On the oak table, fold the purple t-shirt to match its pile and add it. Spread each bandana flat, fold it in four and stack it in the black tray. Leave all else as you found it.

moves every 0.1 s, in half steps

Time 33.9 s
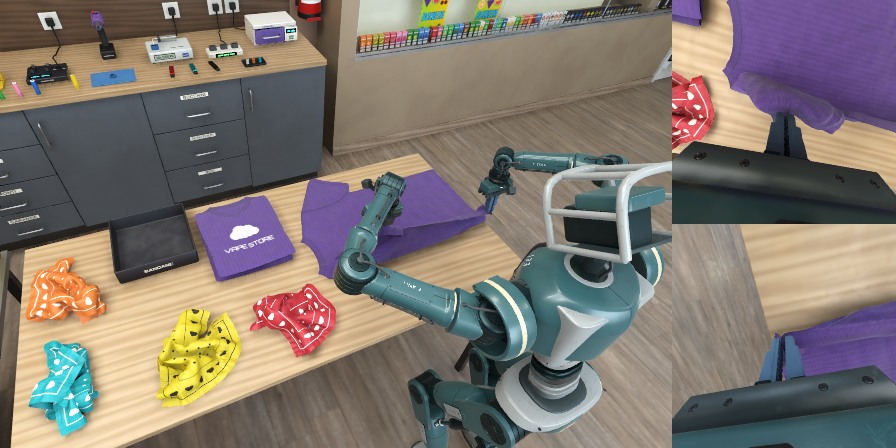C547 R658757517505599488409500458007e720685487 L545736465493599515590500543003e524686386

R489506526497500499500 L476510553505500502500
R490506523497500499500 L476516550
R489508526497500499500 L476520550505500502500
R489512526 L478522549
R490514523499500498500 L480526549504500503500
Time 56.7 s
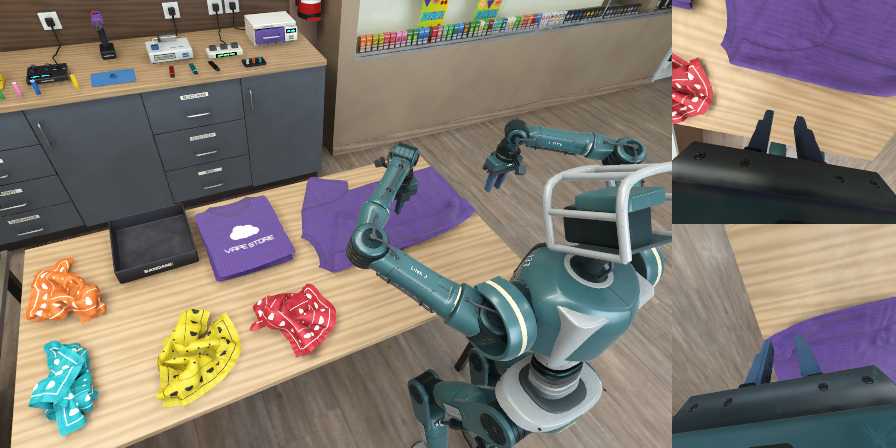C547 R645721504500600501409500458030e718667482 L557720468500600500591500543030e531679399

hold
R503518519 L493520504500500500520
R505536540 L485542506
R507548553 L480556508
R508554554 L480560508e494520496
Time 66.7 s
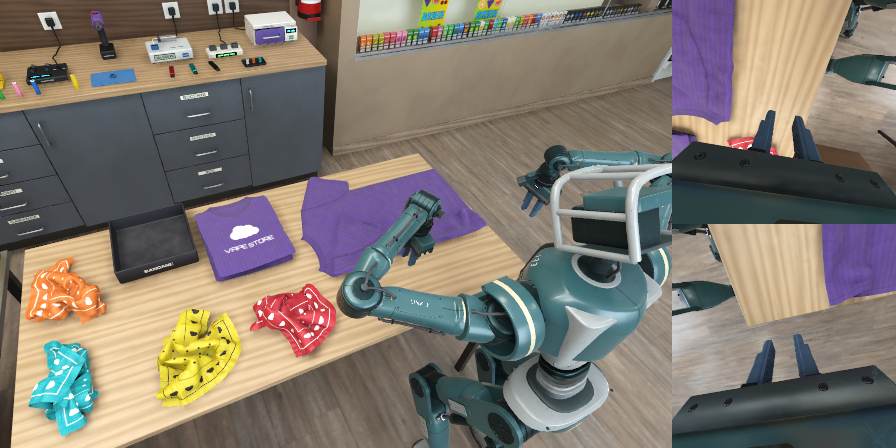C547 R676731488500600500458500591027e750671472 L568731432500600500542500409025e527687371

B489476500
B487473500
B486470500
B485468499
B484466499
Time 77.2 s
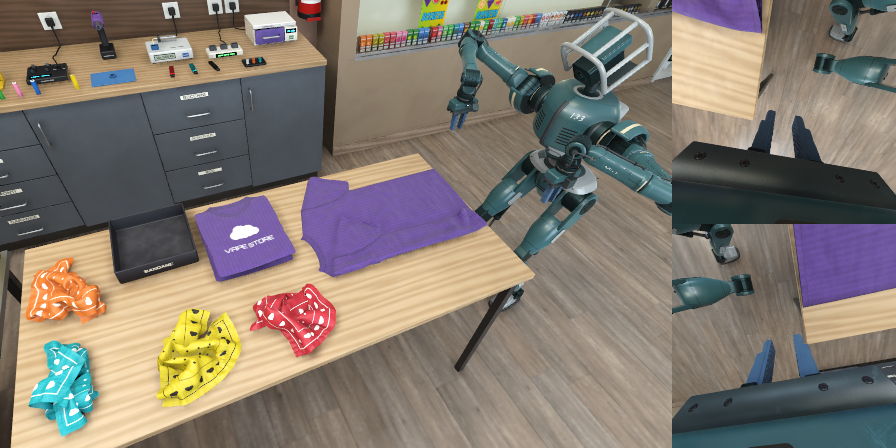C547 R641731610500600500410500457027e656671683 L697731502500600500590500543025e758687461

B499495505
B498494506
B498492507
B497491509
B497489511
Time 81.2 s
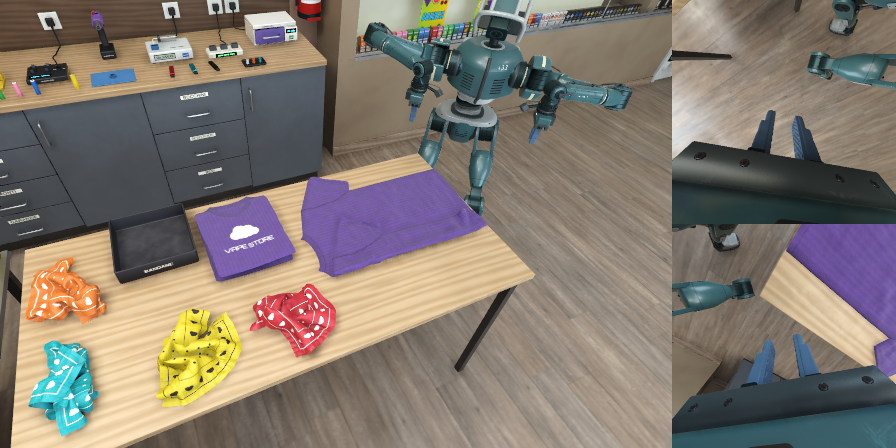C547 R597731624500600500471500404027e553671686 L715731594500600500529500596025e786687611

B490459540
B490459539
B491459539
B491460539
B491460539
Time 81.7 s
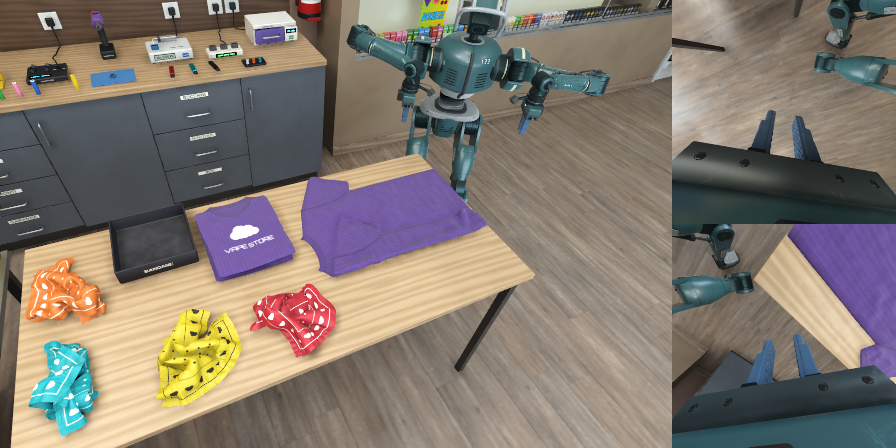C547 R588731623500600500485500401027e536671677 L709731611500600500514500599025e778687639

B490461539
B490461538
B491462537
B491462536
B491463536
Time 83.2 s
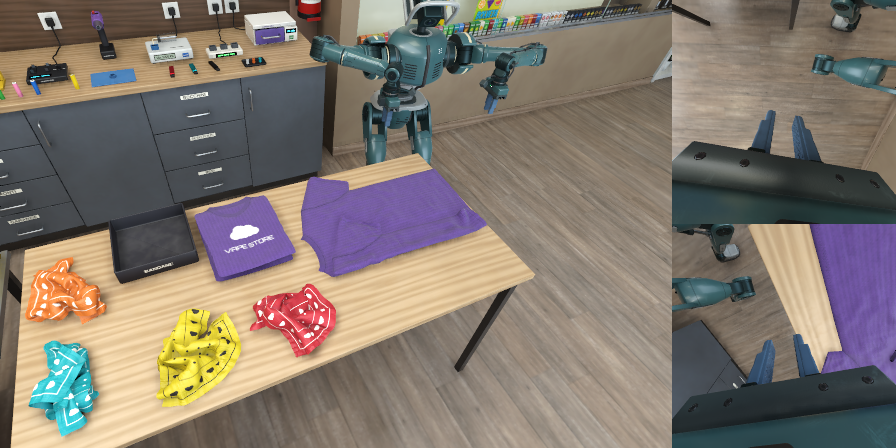C547 R568731613500600500524500403027e499671643 L685731649500600500475500597025e737687700

B493474525
B494475524
B494476523
B495478522
B495479521
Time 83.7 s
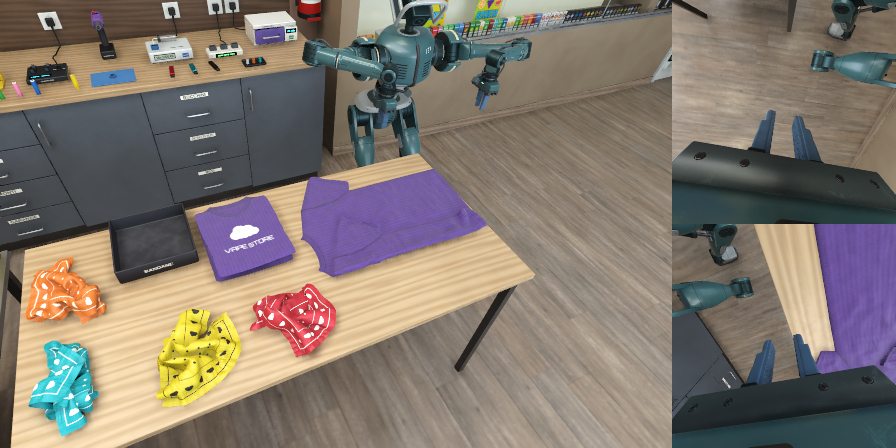C547 R564731610500600500533500406027e492671633 L677731656500600500466500594025e724687712

B495481519
B495482517
B496483516
B496484515
B496486514
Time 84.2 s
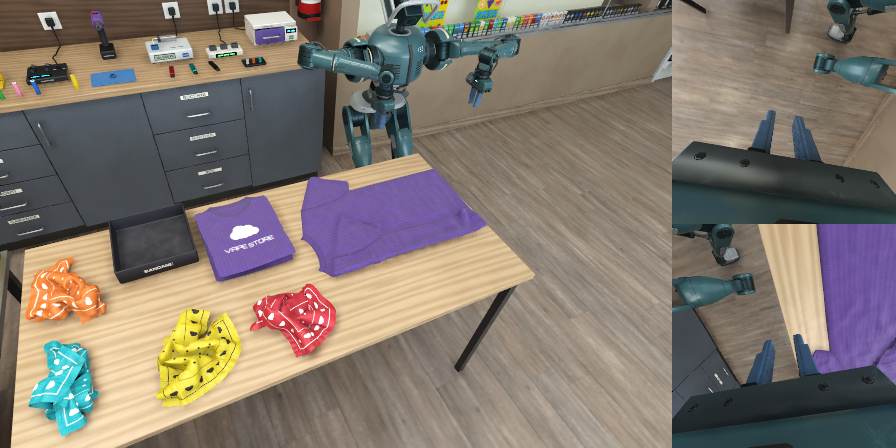C547 R561731608500600500539500408027e488671626 L671731660500600500460500592025e714687720

B497488512
B497490510
B498491509
B498492508
B498494506
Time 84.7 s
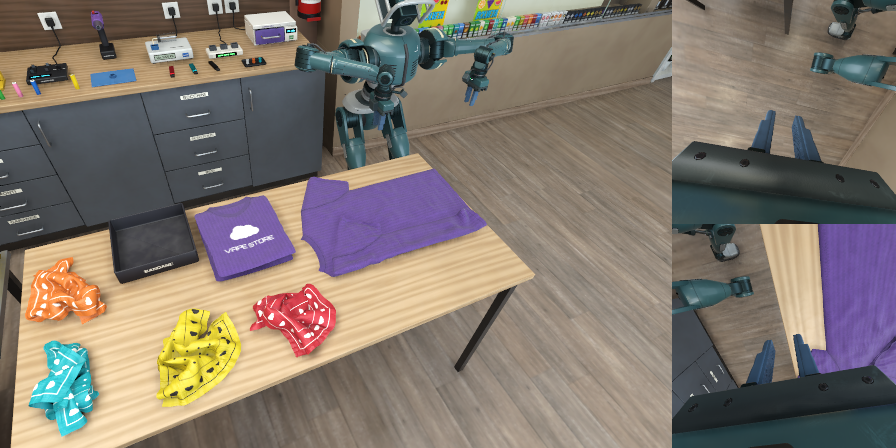C547 R560731606500600500543500410027e486671621 L667731663500600500457500590025e709687724

B499496504
B499497503
hold
B501498500
B503495500
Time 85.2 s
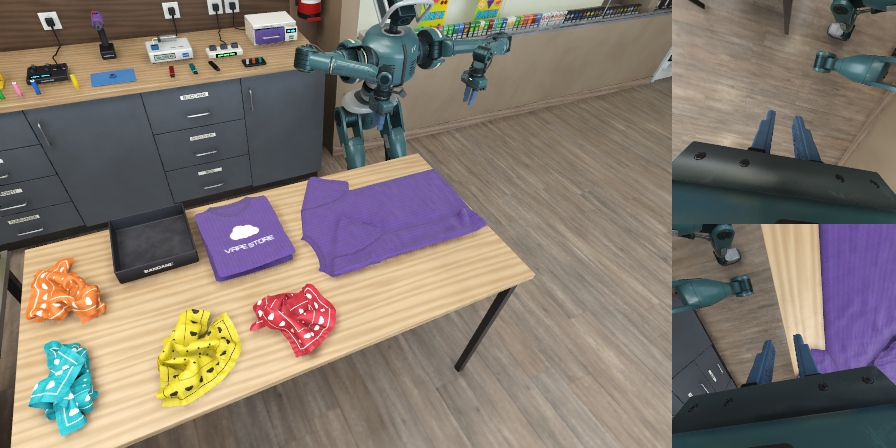C547 R560731606500600500544500410027e485671620 L666731664500600500456500590025e707687725

B504491500
B506486500
B509482500
B511478500
B512474500
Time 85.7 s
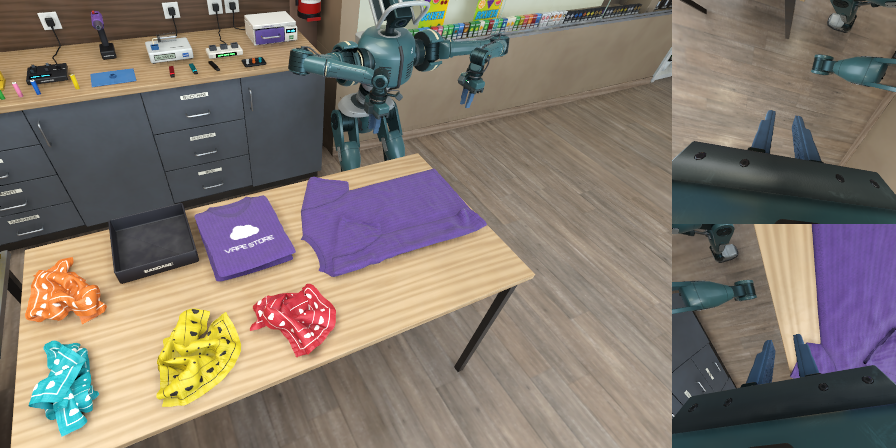C547 R554731598500600500544500410027e480671613 L661731656500600500456500590025e701687718

B513471500
B514469500
B515467500
B516465500
B517464500
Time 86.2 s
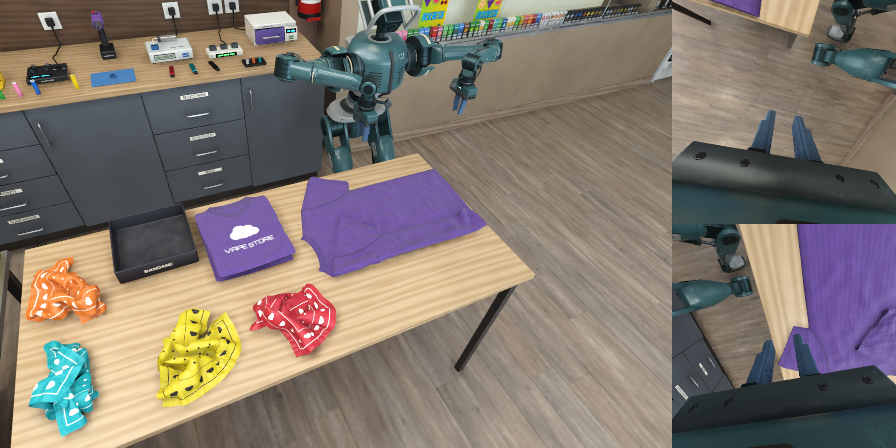C547 R542731584500600500544500410027e468671598 L648731642500600500456500590025e689687703

B517463500
B517463500
B517463500
B517463500
B517464500
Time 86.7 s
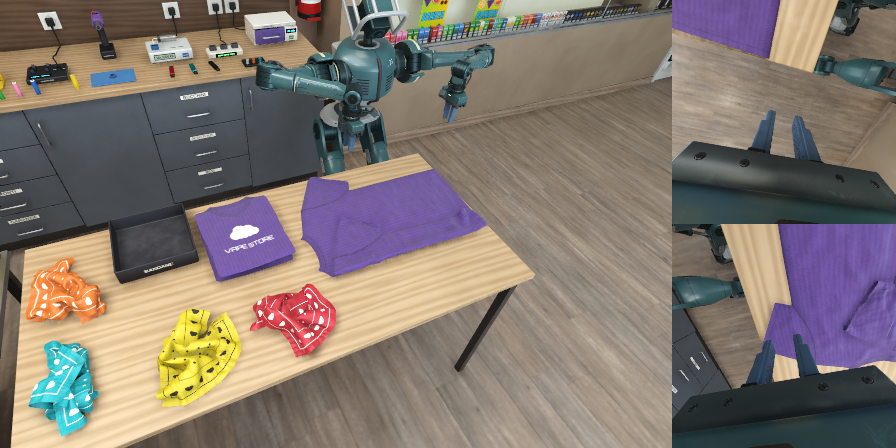C547 R528731566500600500544500410027e454671581 L634731624500600500456500590025e675687686

B516467500
B515469500
B513471500
B512474500
B510478500
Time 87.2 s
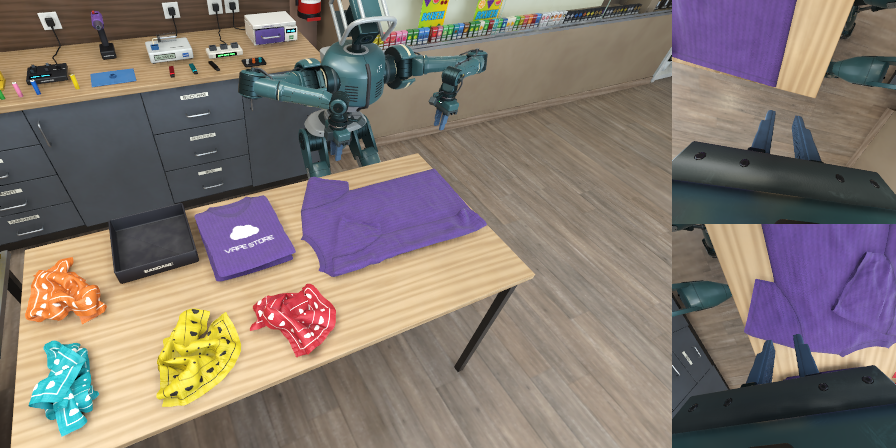C547 R516731551500600500544500410027e442671566 L622731610501600500456500590025e663687671

B508482500
B507486500
B505490500
B503494500
hold
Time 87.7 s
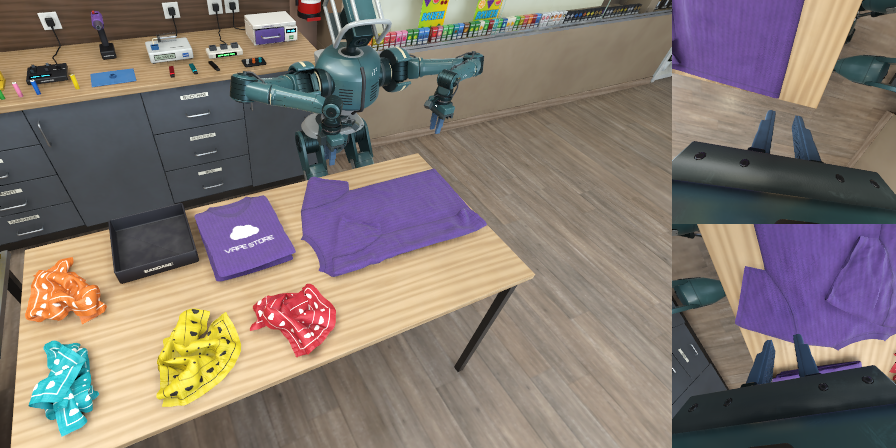C547 R511731545500600500544500410027e437671560 L618731603501600500456500590025e659687665

hold
R497514511 L505514497
R490528521 L511530495
R487536527 L513540491
R486540530 L515544490
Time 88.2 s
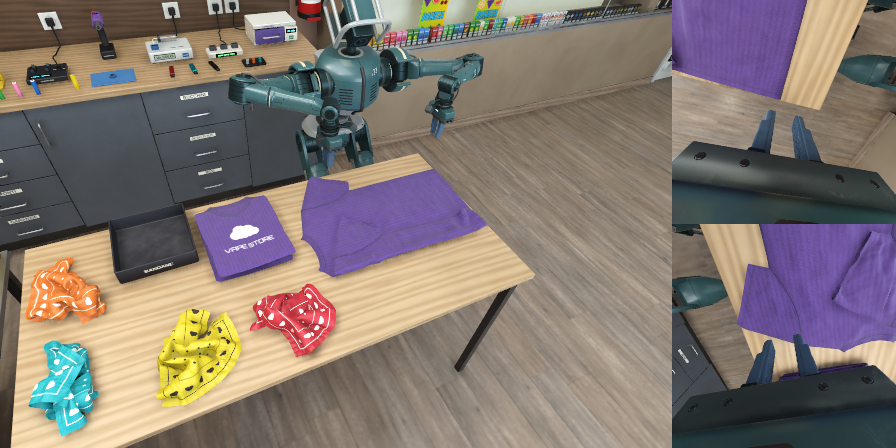C547 R509736549500600500544500410027e435674561 L620736603500600500456500590025e659689665

R485546532 L516548492500502500500
R484550535500502500500 L516552492
R484554535 L513556491
R484556535e487534500 L513558491
R484558535e488540499 L512558494
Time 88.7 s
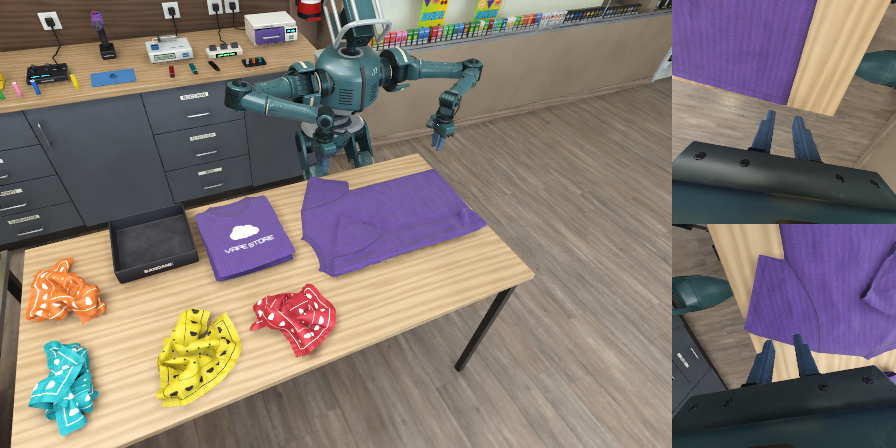C547 R505750559500600500543500410027e431681561 L624751600500600500457500590025e659695665

R483560533e487542500 L511560495498502501500
R485560532e493536499 L506560495
R487558531e493536499 L504558495
R486556530e494538501 L504558498
R487554527500502500500e496532500 L502554499
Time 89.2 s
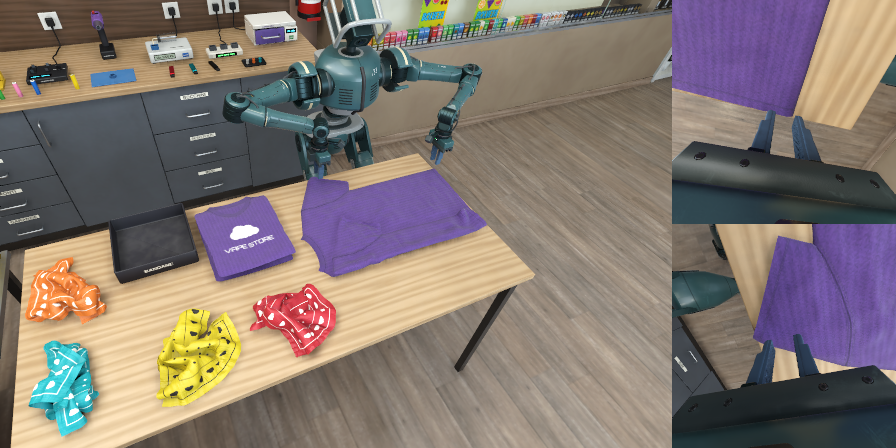C547 R501766567500600500543500410027e428691561 L626767599500600500457500590025e659700665

R490552523e501528497 L499550498
R491550518e501530497 L499546498
R492544515e501524497 L500542500
R494538510e504518495 L500536500
R498522505 L500522500
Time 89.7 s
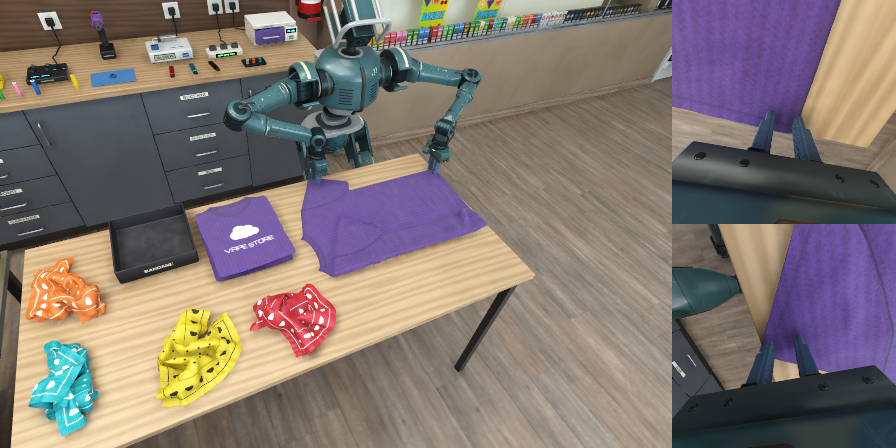C547 R499779572500600500542500409027e429698560 L626780599500600500458500591025e659704663

hold
R500500500500500500497
hold
hold
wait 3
R500504500 L500502500
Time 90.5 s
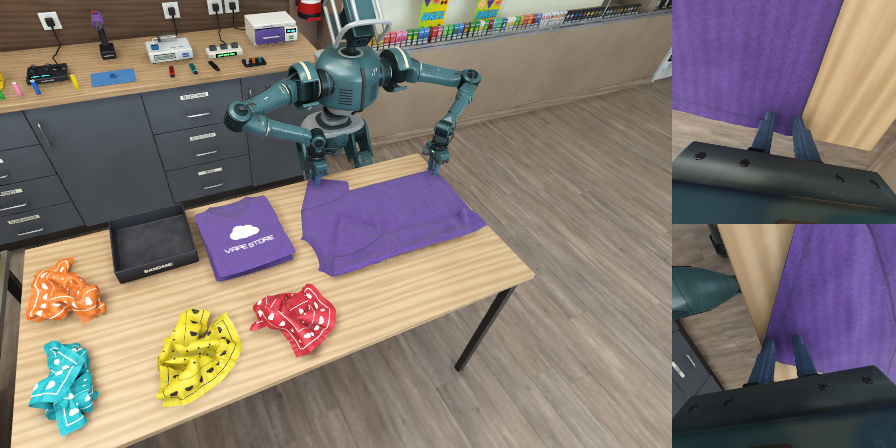C547 R499780572500600500542500409025e429698560 L626780599500600500458500591025e659704663

R500506500500500500503 L500504500
hold
hold
R500504500500500500497
hold
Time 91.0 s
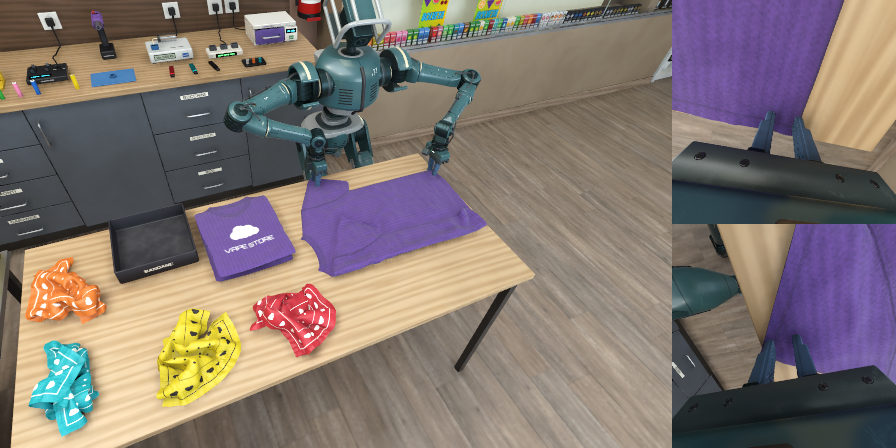C547 R499780572500600500542500409025e429699560 L626781599500600500457501591025e659705662

hold
hold
L500504500
L500506500
R499504498500500500503
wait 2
R500504500500500500497
hold
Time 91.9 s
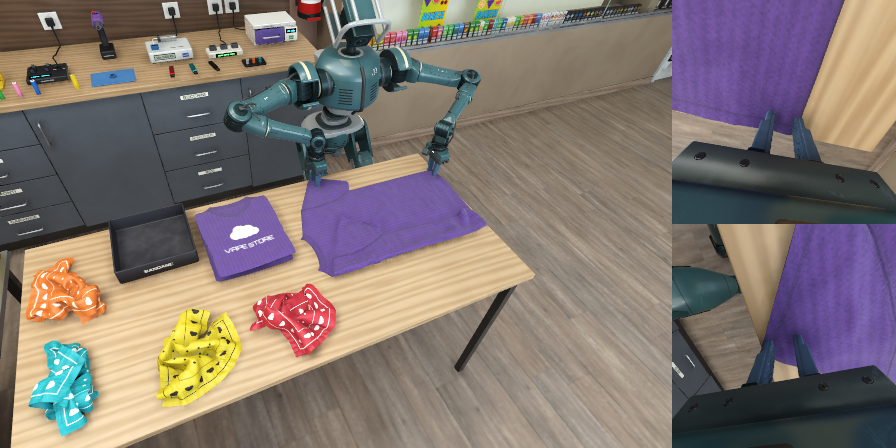C547 R499780572500600500542500409025e429699560 L626781599500600499457501591025e659705662

hold
hold
R499504498501500502497 L500506500501500502496
R501504497501500502492 L501506497501500502490
R502504495 L501506497
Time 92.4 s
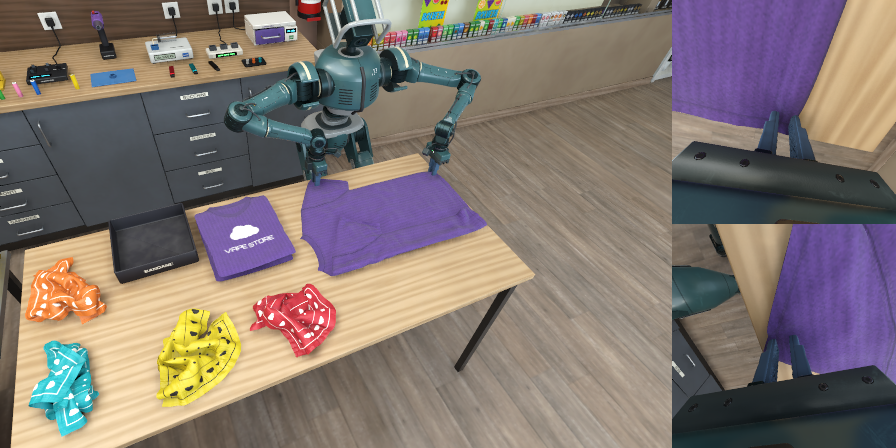C547 R499780572500600500542500409017e429698560 L626781599500600500457500590015e659705662

R500504496500500500496 L501506497500500500497
R502504495
R503504496500500500496 L501506497503500501496
R502504495 L502506495
R501504497500500500497 L502506495500500500497
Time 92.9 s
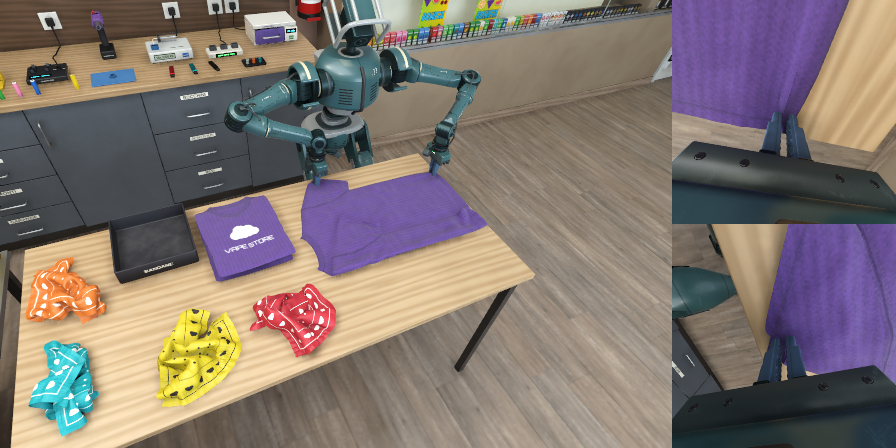C547 R499780571500600500542500409005e430698560 L626781598500600500457500590005e659705661

R502504495 L503506496
L501506497
R502504495 L503506496
L503506496
hold
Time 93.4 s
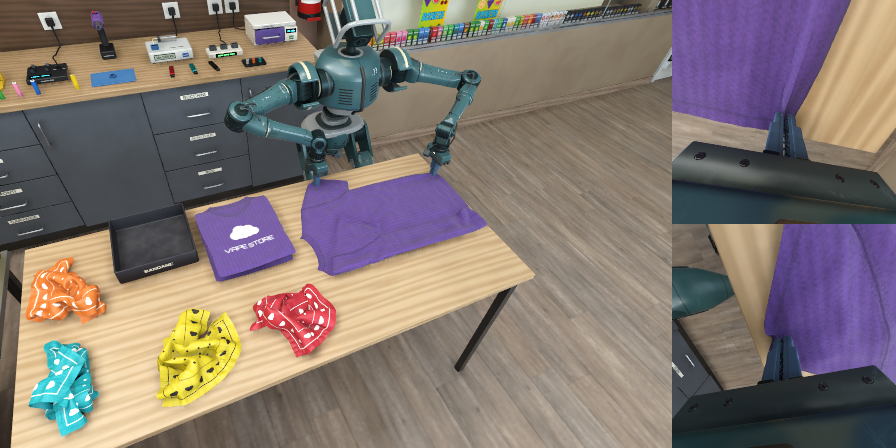C547 R500780570500600500542500409002e430698560 L626781597500600500457500590004e659705661

R501504497
L502506499
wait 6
R504490491 L502498499
R508474485 L503492496
R511462481 L503484496e500486496
R511458478500500500495 L503480496
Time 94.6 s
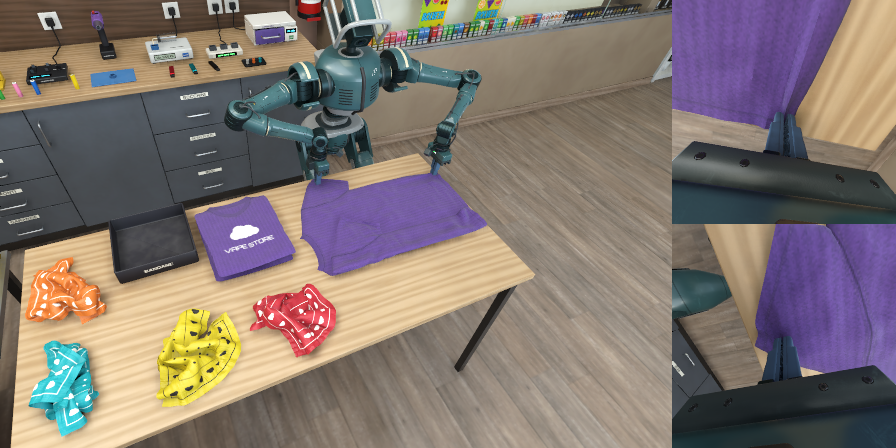C547 R501775568500600500542500409001e430697560 L627779596500600500457500590004e659703661

R511454474 L504478494
R512452471 L504478491
R515450468 L505478488503500501500
R517450464 L507478487505500502500
R519450459e518472491 L508478485506500504500
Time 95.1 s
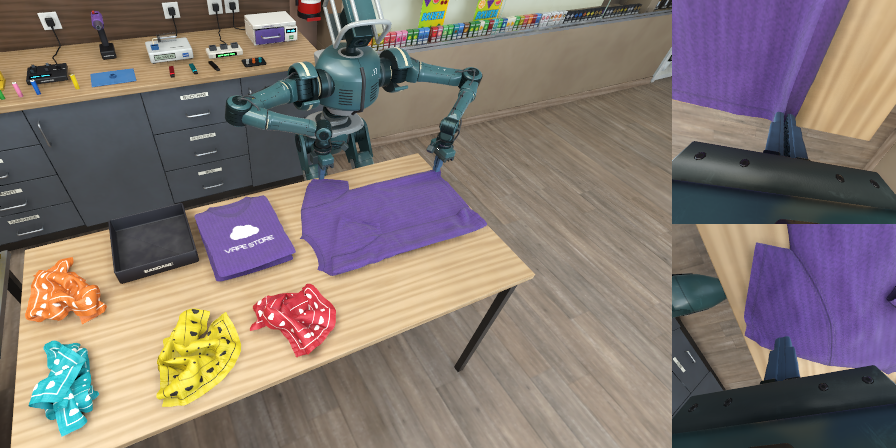C547 R505762559500600500542500409000e431692559 L628773594499600502457498590004e659701659

R519450459 L507480483506500504500
R520454456 L510482479505500502500
R522458455 L510482479505500502500
R521462453 L510484479505500502500
R521464453 L510486479506500504500
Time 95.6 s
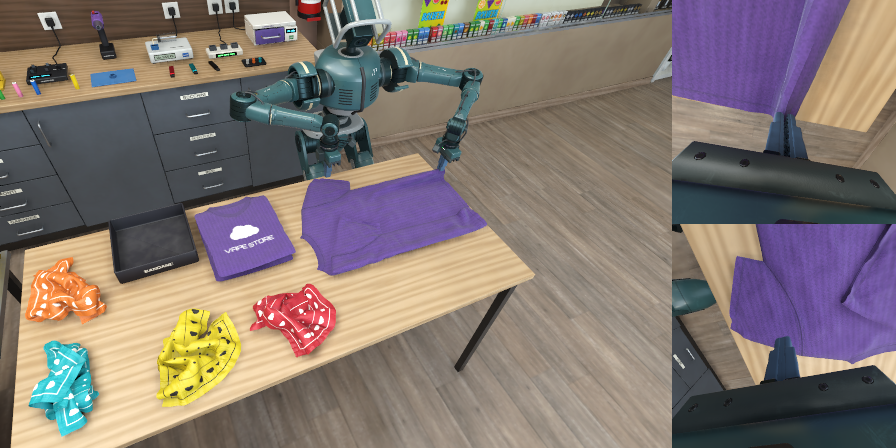C547 R511749547500600500542500409000e436686556 L631768589497600507457492590004e658699653

R523466452 L510488479506500504500
R521470453 L510490479508500503500
R520476456 L509492482506500504500
R518480457 L507492483505500502500
R518482461e524486490 L507494483505500502500
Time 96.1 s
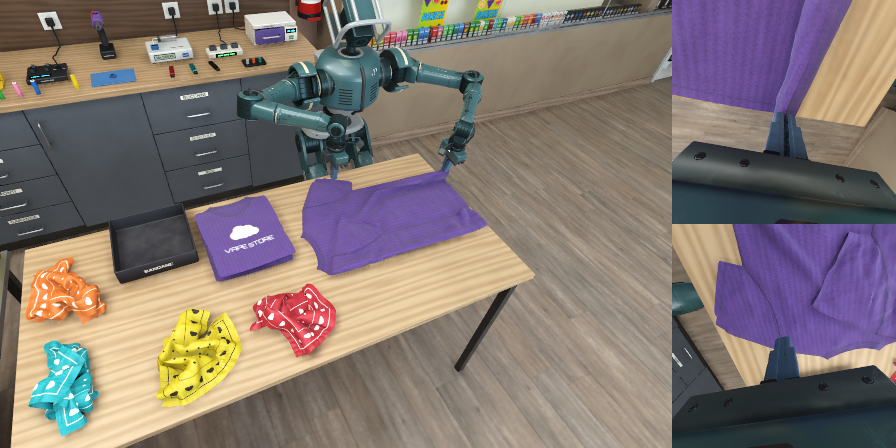C547 R516741535500600500543500409000e443683553 L633765583494599513458485589004e656699647

R517486467e520488492 L506496486505500502500
R510492479e513492495 L505498493
hold
hold
L500500500
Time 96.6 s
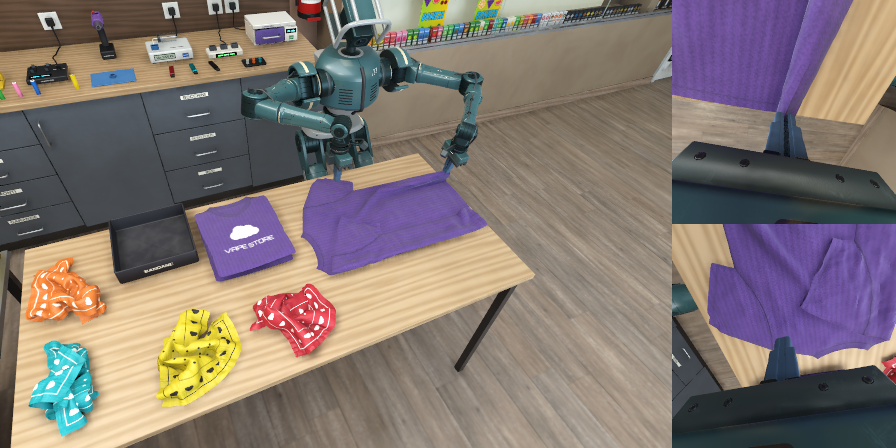C547 R519739530500600500543500410000e446681552 L634764581493599516458483589004e655699644

hold
R499500503500500500510
R496506518500500500507
R492512533500500500510
R488518542
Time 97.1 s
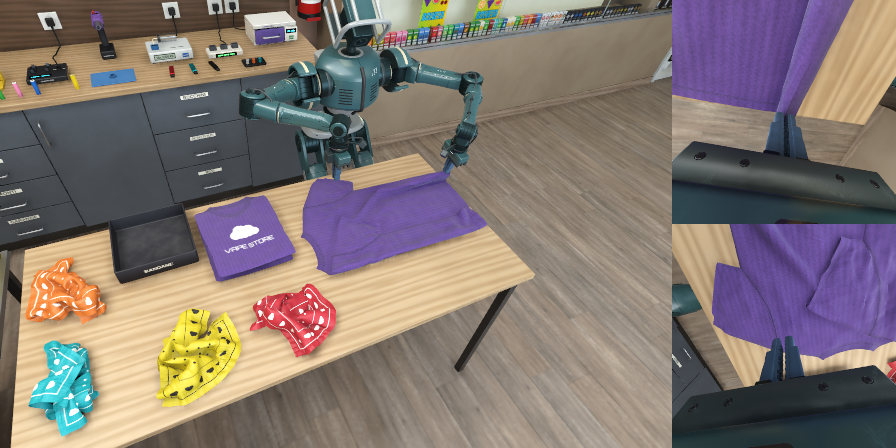C547 R518741535500600500543500410010e444681552 L634764581493599516458483589004e655699644

R487520545500500500511
R487524549
R486530552500500500507
R486534552
R486536552500500500508
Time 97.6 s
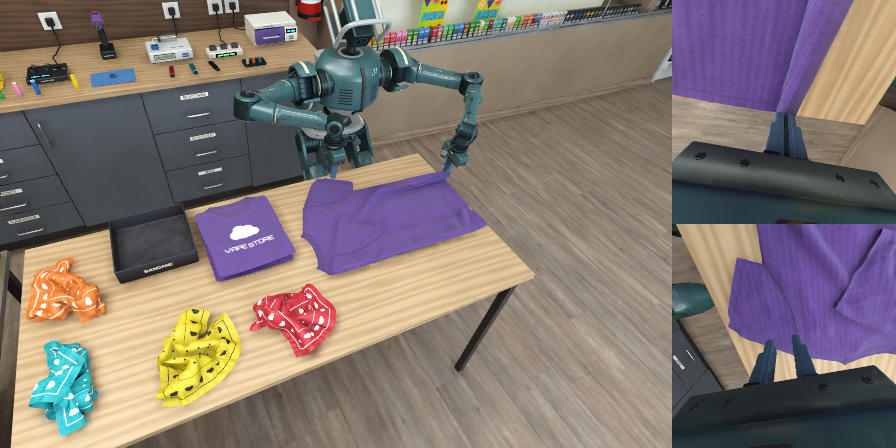C547 R514749549500600499543499410028e439685554 L634764581493599516458483589004e655699644

R485538550
R485540550501500502508e488508504
R486544548
R486544543
R485546541
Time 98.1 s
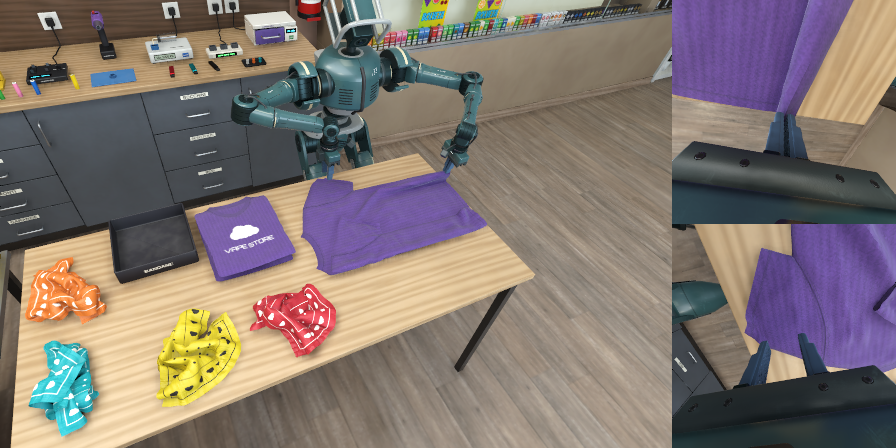C547 R510761562499600500543500410040e437689555 L634764581493599516458483589004e655699644

R486548539
R489552535
R491552530
R491548522
R493546517
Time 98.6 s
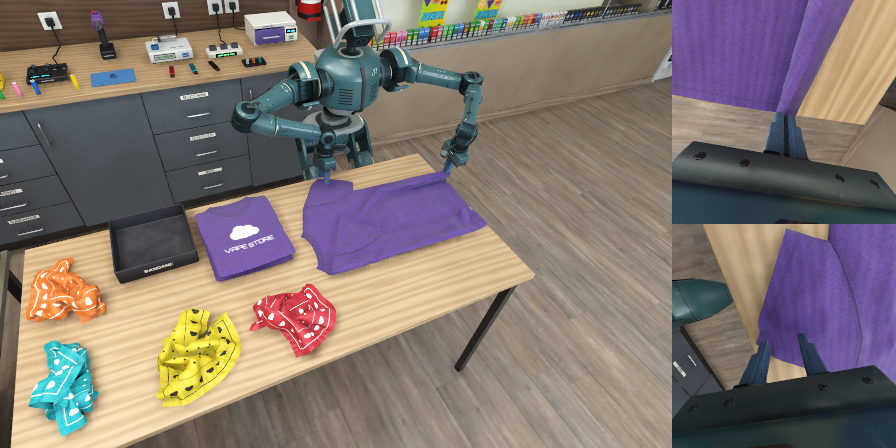C547 R507774570499600500542500409040e437695555 L634764581493599516458483589004e655699644

R495544512e504514494
R496536506e506512495
R497522504e503506496
hold
hold
hold
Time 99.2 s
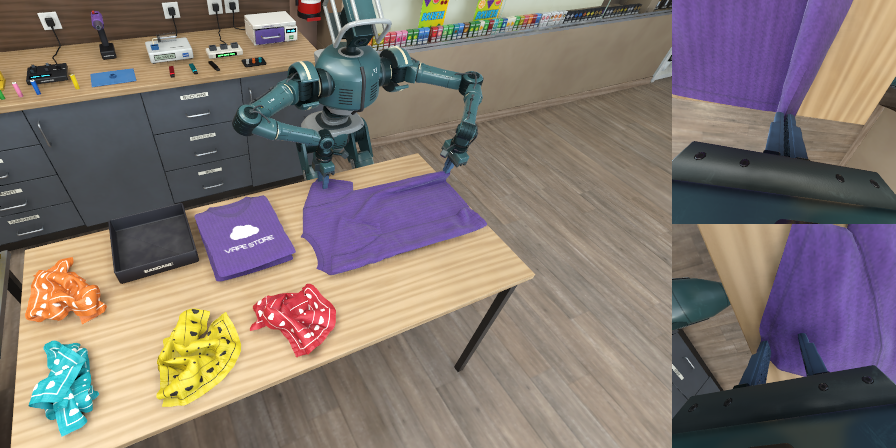C547 R506780571500600500543500410040e438698554 L634764581493599516458483589004e655698644

hold
R499506498500500500496
R501506497500500500490
R500506496500500500490
R500506496500500500496
R502506495
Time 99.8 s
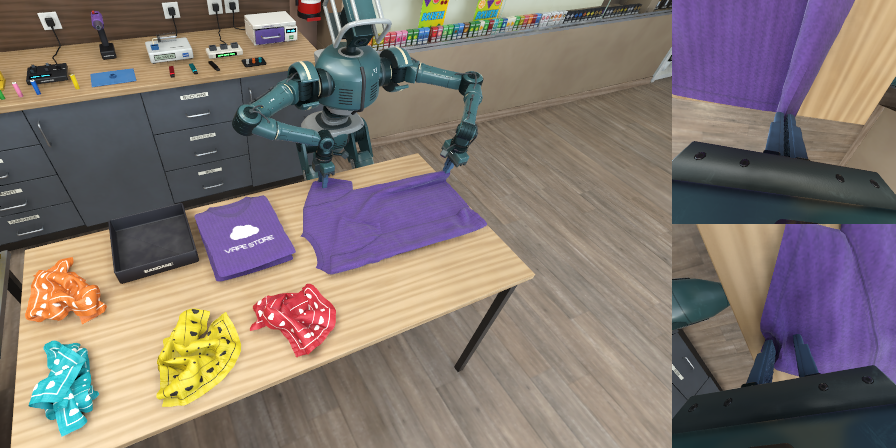C547 R506780571500600500543500410027e438698554 L634764581493599516458483589004e655698644

R502506495500500500495
R501506493
R501506493500502500495
R501506493
R502506495498500501495
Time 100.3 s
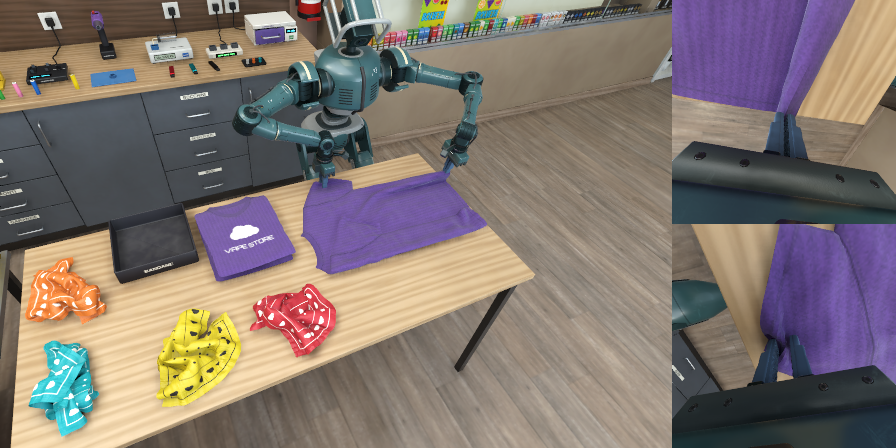C547 R507780570501600500542500409014e438698554 L634764581493599516458483589004e655698644

R501506493
R501506493500500500496
hold
R502506495500500500497
R501506493
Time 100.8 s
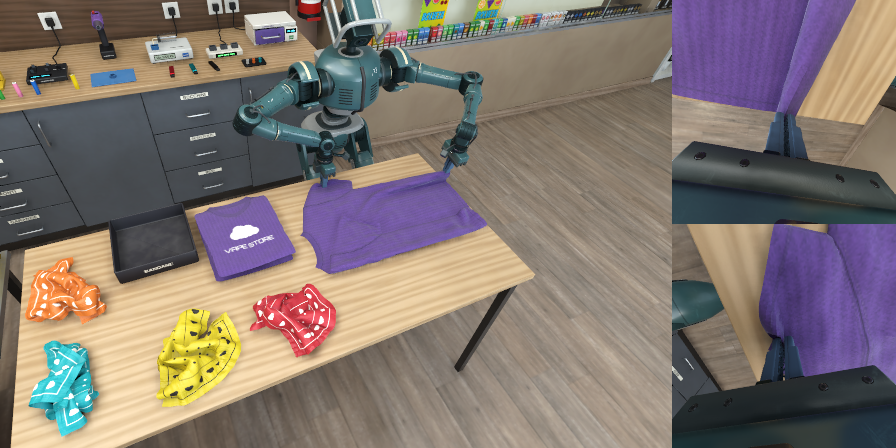C547 R507780569501600500543500410004e438697553 L634764581493599516458483589004e655698644

R501506493
R501506493
R501506493
hold
hold
hold
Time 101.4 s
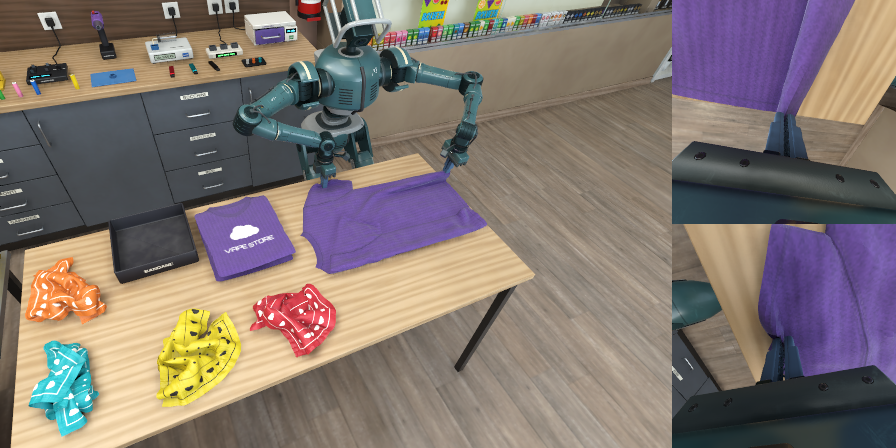C547 R508780568501600500543500410004e438697553 L634764581493599516458483589004e655698644

R500490491
R501472484
R503460480
R504456478 L500500500
R504454473
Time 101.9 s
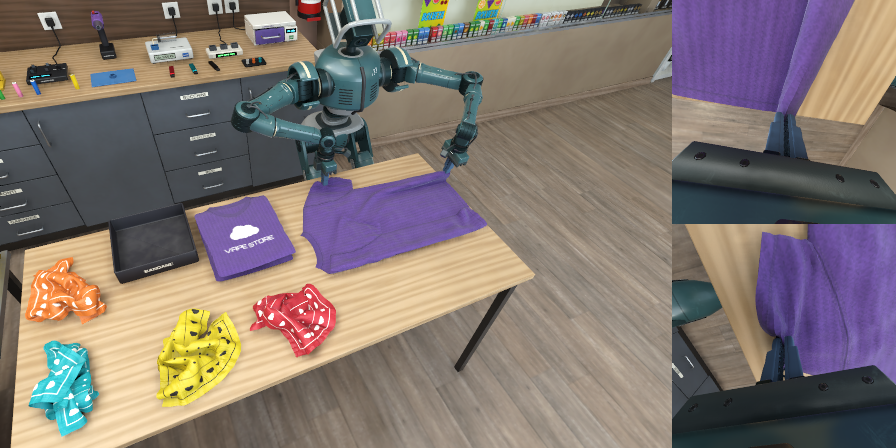C547 R508773564500600500543500409004e437694555 L634764581493599516458483589004e655698644

R506452468
R507452461
R508452455 L500502500
R511454452e506472499 L497502499
R513456451e512474496
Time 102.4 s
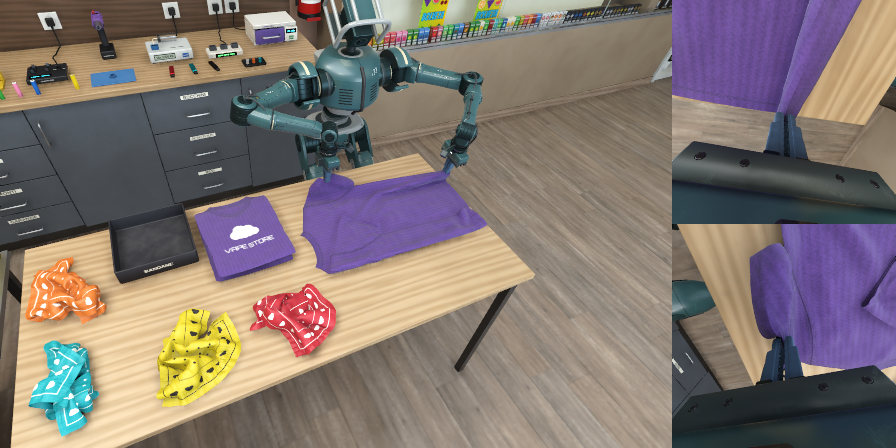C547 R510759553500600500542500409004e436689556 L634764581493599516458483589004e655699644

R516458452
R517462451
R520466451 L500502500
R518470452
R517474455
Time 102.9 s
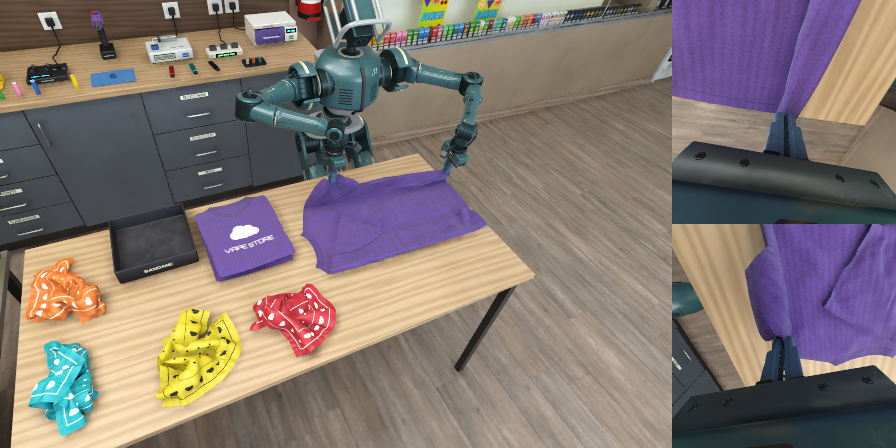C547 R515749540500600500543500410004e441685553 L634765581493599516458483589004e655699644

R518476457
R518480461
R514484466
R508492480
hold
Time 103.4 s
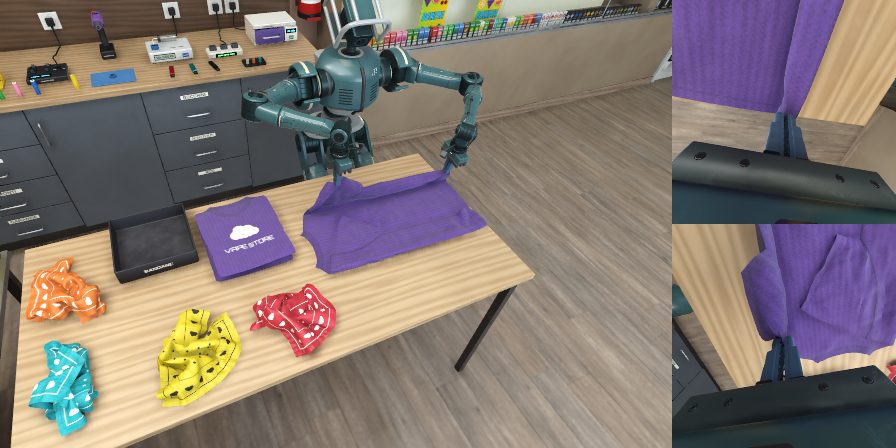C547 R519744530500600500543500409004e446683551 L634765581493599516458483589004e655699644

hold
hold
hold
hold
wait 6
Le500508500
